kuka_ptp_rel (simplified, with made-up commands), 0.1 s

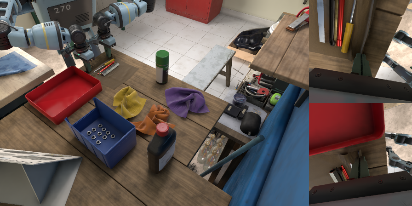R joints 110 29 -100 108 -100 79 -26, 449 -93 22, 1 0 -100, -96 -29 -1, 2. L joints 101 25 -91 114 73 -89 17, 398 57 22, 0 0 -100, -95 -30 0, 2. Torso joints 402. Base. Camera 1390 -309 750, -54 38 -75, 58 81 -1

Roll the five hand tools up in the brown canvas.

R: PTP_REL {A1 0.43, A2 -0.49, A3 0.41, A4 -1.00, A5 1.17, A6 0.71, A7 -0.71}
R: GRIP(5.3)
L: PTP_REL {A1 0.36, A2 0.16, A3 0.52, A4 -0.45, A5 0.92, A6 -0.24, A7 -0.71}
L: GRIP(5.1)
